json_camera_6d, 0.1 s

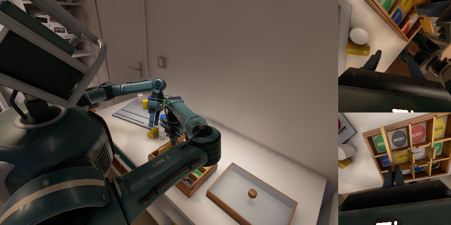R 20 143 797, -2 85 52, 69 39 -61, 6. L -81 62 865, -15 99 7, -24 4 -97, 70. Base. Camera 1500, 2 -85 -53
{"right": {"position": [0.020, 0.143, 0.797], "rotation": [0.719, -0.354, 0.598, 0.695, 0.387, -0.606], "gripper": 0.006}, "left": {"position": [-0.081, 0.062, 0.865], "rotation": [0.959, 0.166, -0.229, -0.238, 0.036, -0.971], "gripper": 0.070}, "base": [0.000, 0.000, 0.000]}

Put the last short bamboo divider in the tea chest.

{"right": {"position": [0.022, 0.160, 0.808], "rotation": [0.719, -0.359, 0.595, 0.695, 0.393, -0.603], "gripper": 0.000}, "left": {"position": [-0.090, 0.061, 0.869], "rotation": [0.921, 0.228, -0.316, -0.351, 0.135, -0.926], "gripper": 0.070}, "base": [0.000, 0.000, 0.000]}
